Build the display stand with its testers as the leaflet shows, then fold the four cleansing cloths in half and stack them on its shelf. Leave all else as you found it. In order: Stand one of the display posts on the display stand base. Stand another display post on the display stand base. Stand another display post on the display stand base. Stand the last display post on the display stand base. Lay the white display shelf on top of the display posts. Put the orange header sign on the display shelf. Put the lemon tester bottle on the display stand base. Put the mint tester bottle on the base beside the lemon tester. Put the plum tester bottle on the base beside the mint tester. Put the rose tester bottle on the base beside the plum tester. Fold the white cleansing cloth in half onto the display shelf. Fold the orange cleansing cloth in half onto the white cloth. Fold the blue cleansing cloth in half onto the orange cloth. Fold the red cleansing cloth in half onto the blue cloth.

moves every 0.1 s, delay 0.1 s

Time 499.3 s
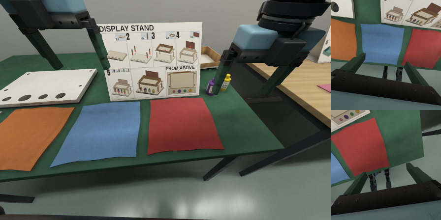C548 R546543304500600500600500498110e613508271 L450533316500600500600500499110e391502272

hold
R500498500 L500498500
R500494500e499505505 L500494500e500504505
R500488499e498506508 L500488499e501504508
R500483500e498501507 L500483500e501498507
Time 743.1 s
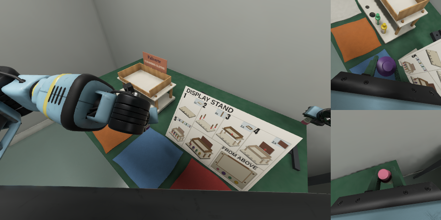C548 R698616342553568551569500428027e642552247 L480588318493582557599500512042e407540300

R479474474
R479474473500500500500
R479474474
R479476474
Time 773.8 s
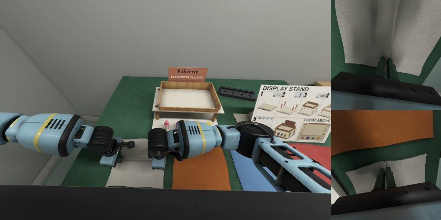C548 R494642293500600500494500400005e572582294 L446642296500600500494500400009e379549282

hold
hold
R501503500
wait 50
R501501500500501499500 L499500500
R501499500 L499498500
L500499500500501501495
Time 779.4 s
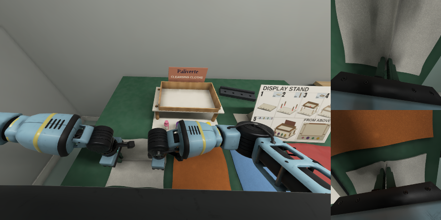C548 R494641292500600500493500400005e572582293 L446642295500600500494500400008e379549282

R500499500 L500499500
R500495500 L500495500500500500500
R500491500 L499491500
R500489500 L499488500
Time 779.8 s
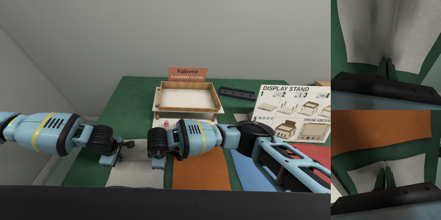C548 R494639292500600500493500400005e571581294 L446640296500600500493500400005e379548281

R500489500 L500488499
R501488500 L500489500
R500489500 L500489500
R500489500 L500489500
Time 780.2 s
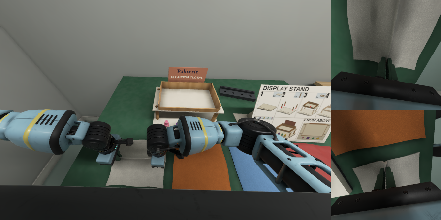C548 R494634293500600500493500400005e572579295 L446635296500600500493500400005e378545280

R500489499 L500490500
R500491500 L500491500
R500494500 L500493500
R500497500
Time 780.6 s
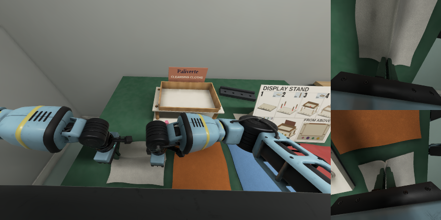C548 R494630292501600500493500400005e571578296 L446631296500600500493500400005e377544280

hold
hold
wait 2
R500493500 L500493500
R500484500 L500484500
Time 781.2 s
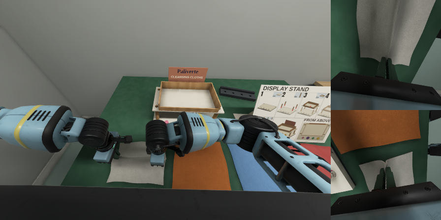C548 R494629292500600500493500400005e571577296 L446629295500600500493500400005e377543279

R500473500 L500473499
R500467499 L500467499e495481494
R501464500e499479508 L501464501e497479495
R502464501500499500500e501469510 L502464502e499481496
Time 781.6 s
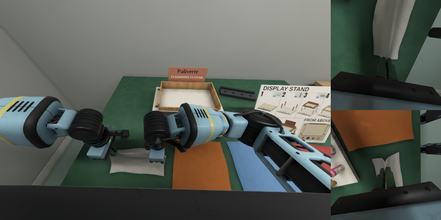C548 R494616292500600500493500400005e571570299 L446616296500600500493500400005e375536277

R505464504501499500500e504463510 L505464503e501482498
R508465506502500500500e508460508 L508466505501500500500
R512467509504500500500e511465505 L512467509504499500500
R515468512506500500500 L515468512507499500500
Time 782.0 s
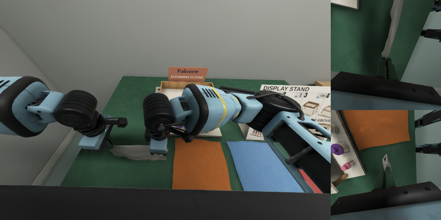C548 R498601295500600504494504400005e574554302 L450601298500600503494503400005e376528277

R517470514507500499500e515474500 L517471513507500500500
R518471515507500499500e518465498 L518472514507500500500
R519472515507499499500e519467497 L519472515508499500500
R520472515507499499500 L519472515508499499500
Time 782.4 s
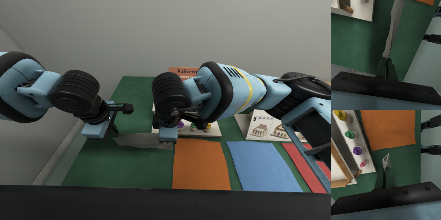C548 R505588301501599514495514401005e581541301 L457588304500599514495514401005e382521280

R521473516508500499500 L520473516507500499500
R522473518508500500500 L521474518508500499500
R523477520507500500500 L523478520508500500500
R524481522507499499500 L524481521507499500500e524485511
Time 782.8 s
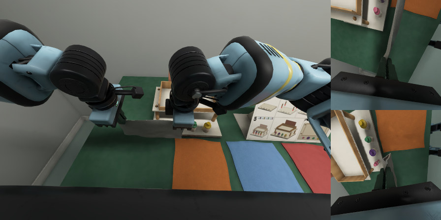C548 R515577309501597525495525403005e591535299 L466577311501597525495525403005e390514284

R526485523507499499500 L526485523506499500500e527486512
R526489524506500500500 L526488524506500500500
R527491525506500500500 L526491525506500500500
R527492526506500499500 L526492525506500499500
